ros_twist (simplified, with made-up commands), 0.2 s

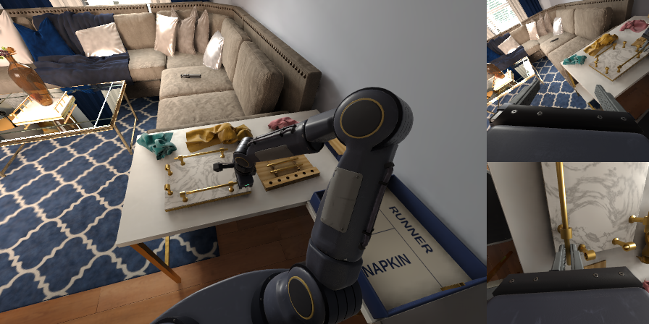R 473 -159 66, 26 4 -96, 96 -8 26, 9. L 377 443 370, 81 -40 -42, -56 -73 -38, 110. Base. Head -19 47. Camera 47 -25 669, 64 -22 -74, -33 -94 0

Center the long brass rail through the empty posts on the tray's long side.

right_twist: {linear: {x: 0.004, y: 0.023, z: 0.000}, angular: {x: 0.00, y: 0.00, z: 0.00}}
right_gripper: {position: 0.000}
left_twist: {linear: {x: 0.000, y: 0.000, z: 0.000}, angular: {x: 0.00, y: 0.00, z: 0.00}}
left_gripper: {position: 0.110}
cmd_vel: {linear: {x: 0.000, y: 0.000}, angular: {z: 0.00}}
head: {pan: 0.00, tilt: 0.00}
